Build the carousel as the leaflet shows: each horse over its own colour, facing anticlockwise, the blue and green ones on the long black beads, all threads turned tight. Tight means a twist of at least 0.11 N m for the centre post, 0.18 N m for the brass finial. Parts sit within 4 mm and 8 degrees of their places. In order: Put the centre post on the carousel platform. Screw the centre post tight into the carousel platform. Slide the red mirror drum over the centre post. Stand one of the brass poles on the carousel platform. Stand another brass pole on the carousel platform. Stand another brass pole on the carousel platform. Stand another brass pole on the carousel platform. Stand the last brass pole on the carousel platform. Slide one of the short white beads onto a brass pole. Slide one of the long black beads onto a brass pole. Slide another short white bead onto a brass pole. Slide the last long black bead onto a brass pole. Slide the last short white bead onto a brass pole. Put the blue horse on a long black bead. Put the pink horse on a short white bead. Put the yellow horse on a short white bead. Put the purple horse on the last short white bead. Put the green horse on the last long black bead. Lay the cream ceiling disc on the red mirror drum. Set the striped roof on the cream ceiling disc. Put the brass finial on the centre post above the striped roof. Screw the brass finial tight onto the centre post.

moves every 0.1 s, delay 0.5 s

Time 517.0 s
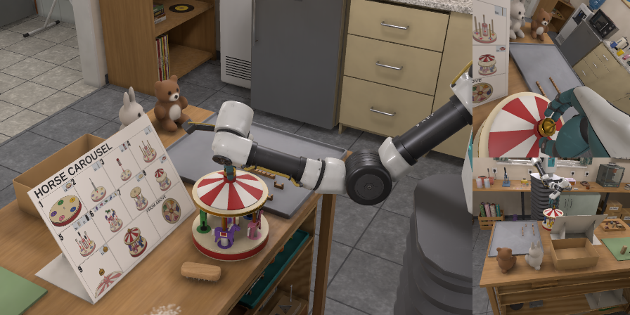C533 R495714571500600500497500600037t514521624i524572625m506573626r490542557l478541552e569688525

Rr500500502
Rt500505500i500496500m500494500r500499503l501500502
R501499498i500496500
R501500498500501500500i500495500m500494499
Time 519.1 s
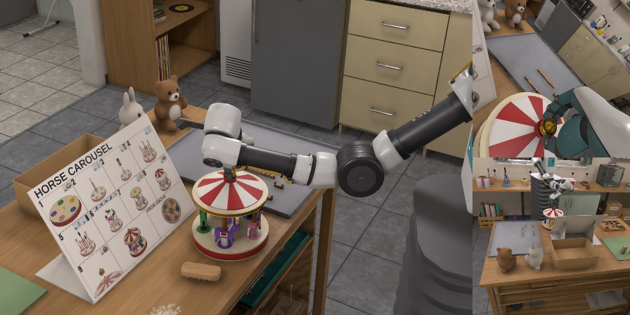C533 R495714571500600500528500596020t510529623i525563625m507565625r490540560l479540555e564683526

R502498499500502500500
R502498498500502500500t513530487r499501499
R502498498500503500500
hold
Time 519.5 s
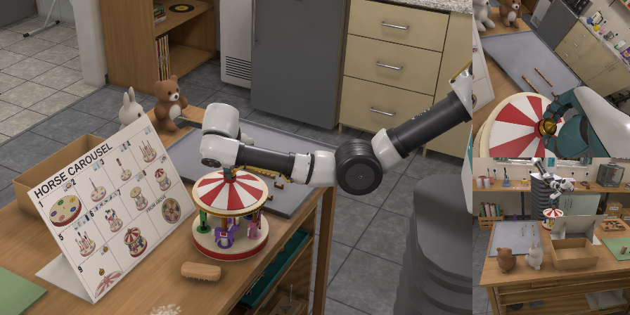C533 R495714571500600501531500595020t510529623i525564625m506565625r491541558l479540552e563682526

R501498499500503500500t513531487r500502499l500501499
hold
R501498498500503500500
hold
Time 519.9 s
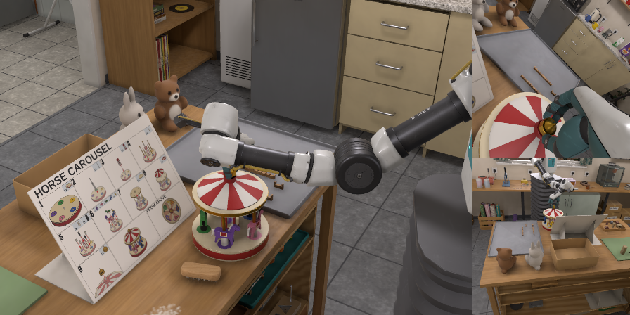C533 R495714571500600500533500594020t511529623i525564625m506565625r490542557l479541552e563682526

R501498499500502500500
hold
hold
R502497498t507516495i498492497m500491496
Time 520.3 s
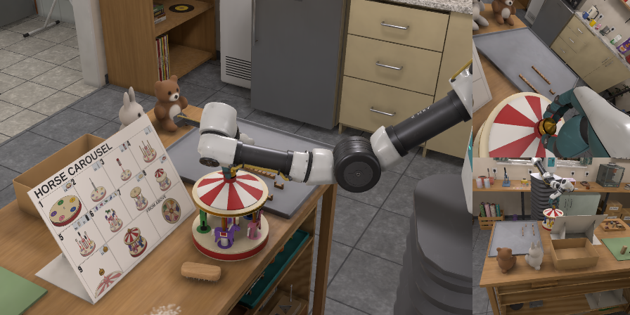C533 R495714571500600500536500593020t512529623i525564625m506564625r490543556l478542551e562681527

R502497498500500500500t499500500i500499500m500499500
R502497498500498500500t500498500i500502500m500502500
R502497498500494500500t500496500i500504500m500504500
R501498498500482500500t502492500i500509500m500509500r500499502l500499501
R501498499500471500500t502492500i499509500r500496504l501497503
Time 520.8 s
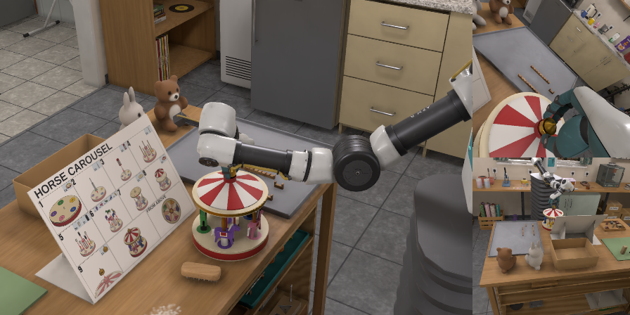C533 R495714571500600500538500593020t512529623i525564625m506565625r490543556l478542551e562680527

R501499499500471500500t502495501i499506500m500504500r500499505l500499504
R501498500500478500500t502499501i499501500r500499503l501498504
R500498499501488500500r500501504l501499506
Rr500500504
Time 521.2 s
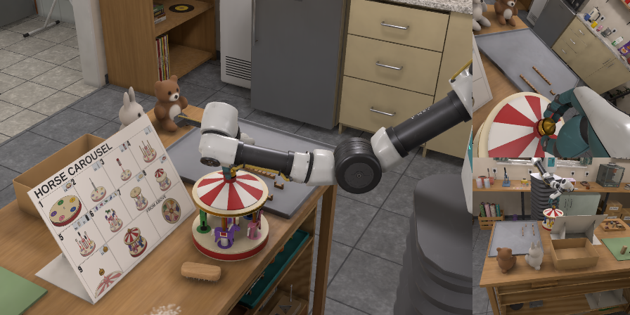C533 R495714571500600500532500595028t512525624i525568625m506568625r490543556l478542551e563681526

Rl500500503
R501498499r500500502
hold
Rt500506500i500495500m500495500r500499502
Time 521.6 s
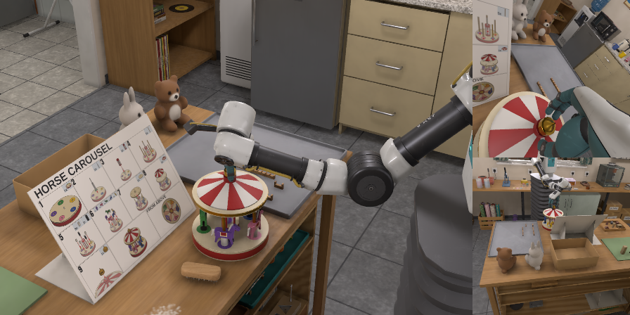C533 R495714571500600500497500600040t514519625i524574625m506574625r490541561l478540555e569689525

R501499500
R500499500500501500500t500506500i500495500m500495500
Rt500505500i500495500m500495500
R500498499500502500500t500501500i500495500m500495500
R501498499500503500500i500495500m500495500
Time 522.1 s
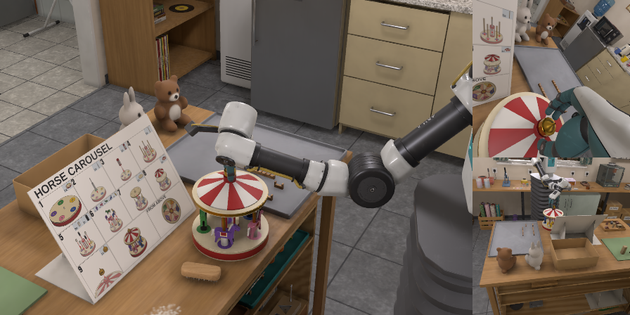C533 R495714571500600500496500600039t515519625i524574625m506574625r490541565l478539559e570689524

R501498499500507500500t500503499i500499500m500499500
R501498498500513501500t502516496i499495499m500495498r500500498l501500499
R501498498500518501500t503529491i498489496m499489495r500500497l501500497
R501498498500520500500t505536486i497484494m499484492
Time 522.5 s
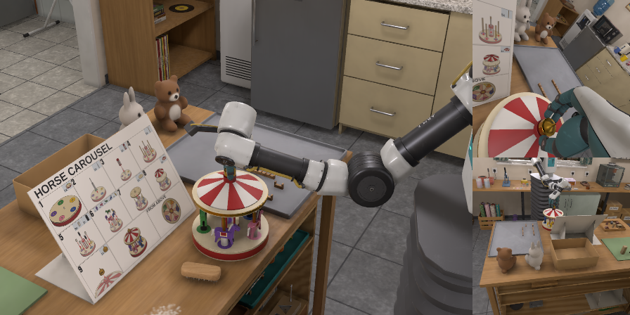C533 R495714572500600500497500600026t515525625i524567625m506567625r490540566l478539559e570689525

R501497499500520500500t506533487r500500497l501500497
R501497499500520500500t507533486i497483494m500483492r500500497
R502497499500517500500t509533486l501501498
R502497499500511500500r500500497l500500498
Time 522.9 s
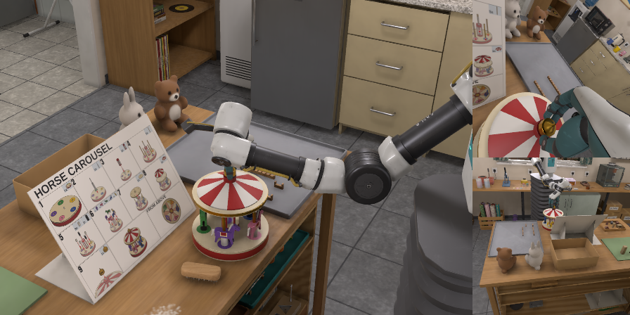C533 R495714571499600500513500599022t514528624i524565626m506565625r490540565l479539558e567686525

R502497499500506500500t513533486m498482492l500500498
R502497498500504500500
Rt514533486r500501497l500501498
R502497498500502500500
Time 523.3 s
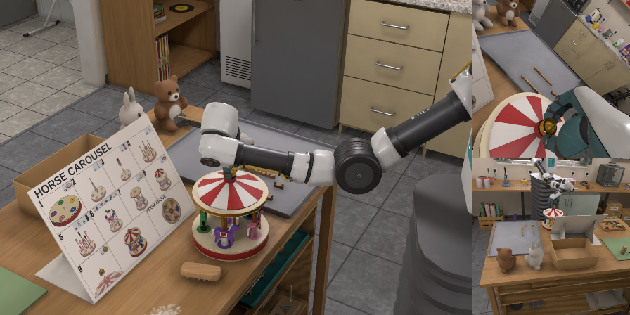C533 R495714571500600500536500593020t509529624i524563625m507565625r490540562l479539555e563682526

R502497499500502500500t515533486
R503497499500503500500
R503497499500503500500t516534486r499501499l500501499
R502497498500503499500
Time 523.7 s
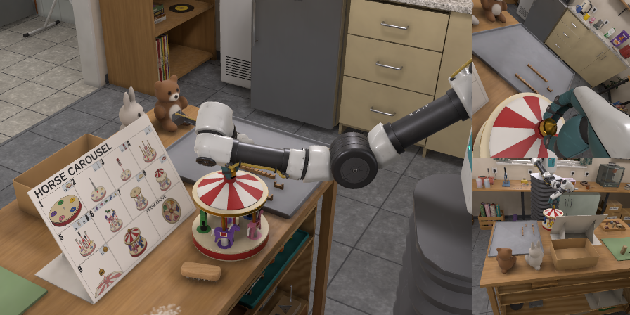C533 R495714572499600500543500590020t508529624i524563625m507565625r490540559l479539553e561679527

hold
R502497499500502500500t516534485i497484494r500502499l500501500
R502497499500503500500
R502497499500503500500
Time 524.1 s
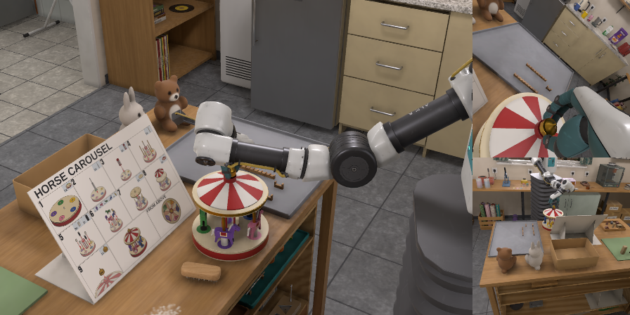C533 R495714572499600500546500589020t509529624i524563625m506565625r490541557l479540552e560678527

R502498499500503500500
hold
R502497499500502500500
hold
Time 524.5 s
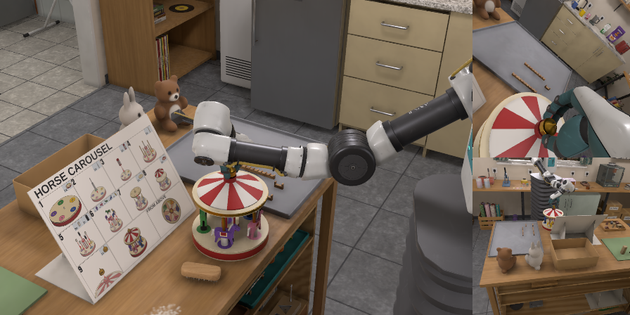C533 R495714571500600500548500588020t512529624i525563625m506565625r490543556l478542551e560677528

hold
Rt511526491i497487496m499486495
Rt504509498i499496499m500495499
Rt500499500i500501500m500501500
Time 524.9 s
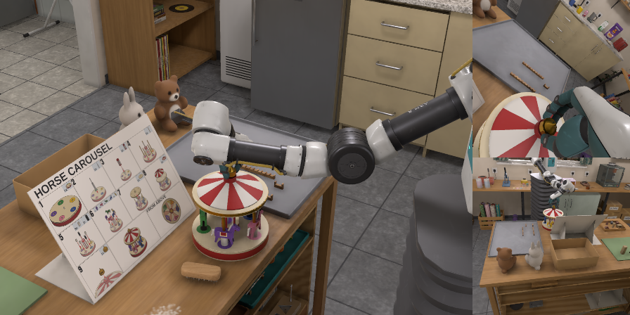C533 R495714571500600500550500587020t513529624i525563625m506565625r490543556l478542551e559676528

Rt500497500i500503500m500503500
Rt501496500i500505500m500505500
Rt502491500i500510500m500509500r500498504l500498503
Ri499508500m500506500r500499504l500499503
Rt501496500r500498507l501498506
Rt501500500i499501500r500499504l501499504
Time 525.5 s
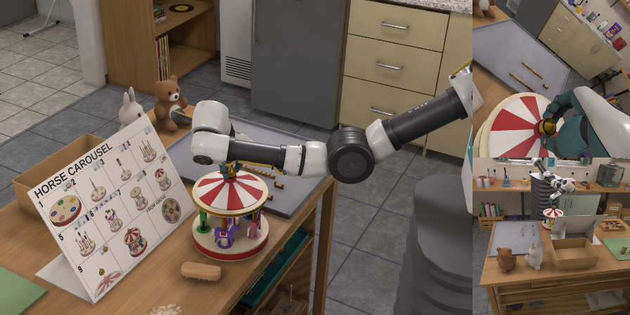C533 R495714572500600500551500586023t513527625i525564625m506565626r490543556l478542551e559676528

Rt501502500r500500503l500500503
Rr500500502l500500502
Rr500500502
Rr500500502
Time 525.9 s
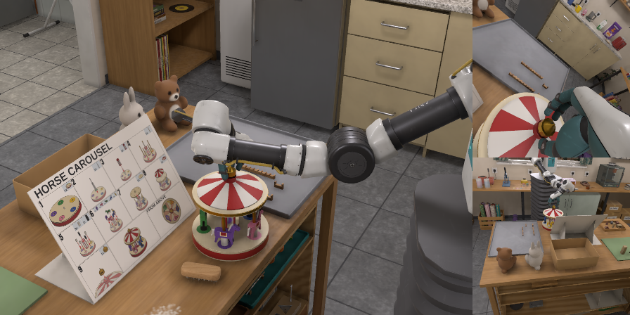C533 R495714572500600500551500586040t514519625i525573625m506574626r490542559l478541553e559676528

Rr500500502l501500501
hold
Rr500499501
Rl500499501
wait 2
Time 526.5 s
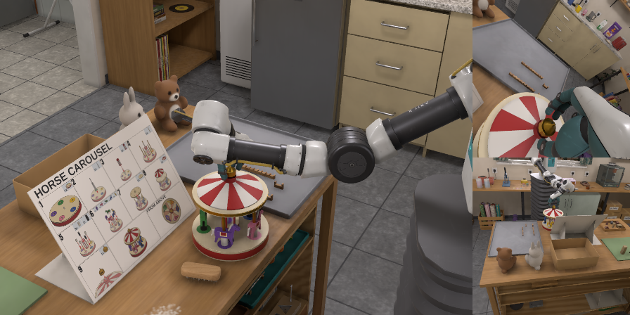C533 R495714572500600500551500586039t515520625i524574625m506574626r490541565l478540559e559676528

hold
R501497499500498500500
R501496499500494500500
R501493498500490500500
R501491498500486500500
R501489499501483501500
R502490499501481500500
R502489499500481500500
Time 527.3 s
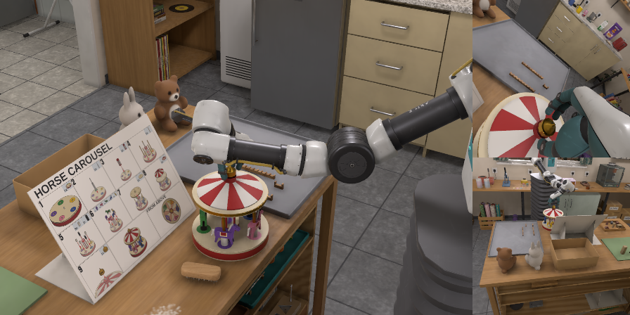C533 R495714572500600500549500587039t515520625i524574625m506574626r490540566l479539560e559676528

R501489498500481500500
R504484497500483500500
R509477493500487500500
R514469490500491501500
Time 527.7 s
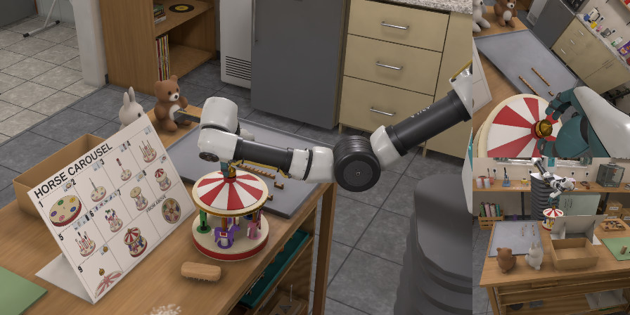C533 R495711572500600500531500595039t515520625i524574625m506574626r490540566l479539560e562680527

R518466487
R518468487
R514475490
R508484494
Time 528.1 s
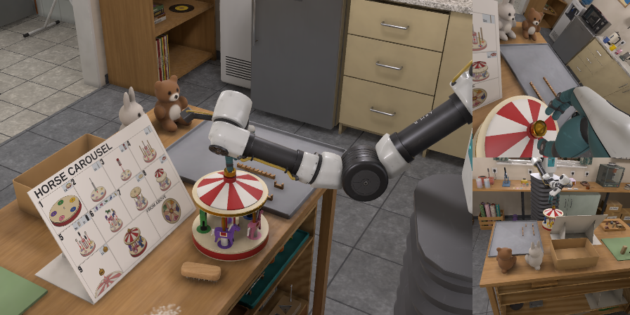C533 R496706571500600500507500600039t515520625i524574625m506574626r490540566l479539560e566685525

R504492497
hold
hold
hold
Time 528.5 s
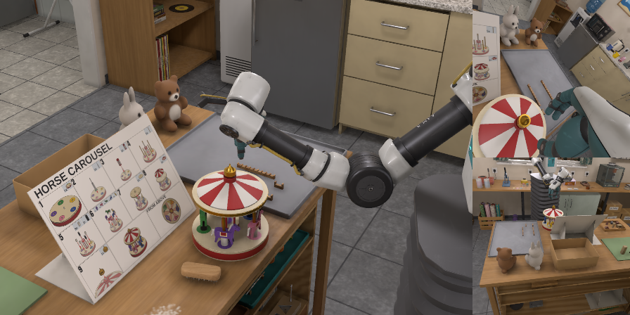C533 R502694567499600500501500600039t515520625i524574625m506574626r490540566l479539560e568687521

hold
hold
hold
hold
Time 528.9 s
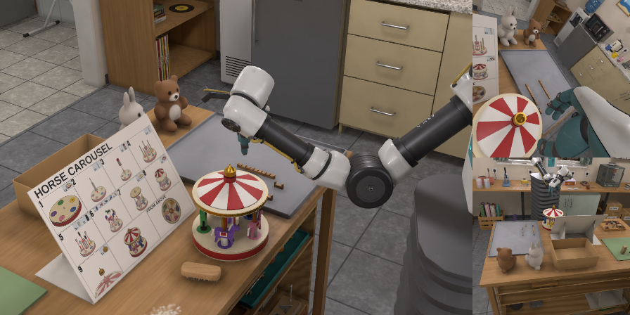C533 R504691566499600500501500600039t515520625i524574625m506574626r490540566l479539560e567686519

hold
hold
hold
hold
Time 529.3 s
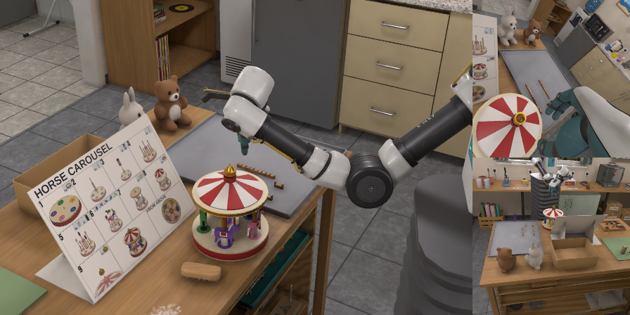C533 R504692566500600500501500600039t515520625i524574625m506574626r490540566l479539560e567686519

hold
hold
hold
hold
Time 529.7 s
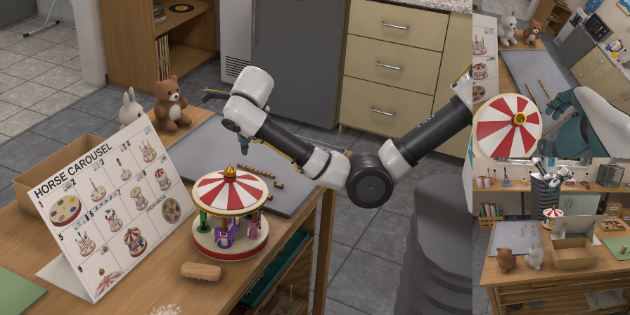C533 R504692566500600500501500600039t515520625i524574625m506574626r490540566l479539560e567686519

done
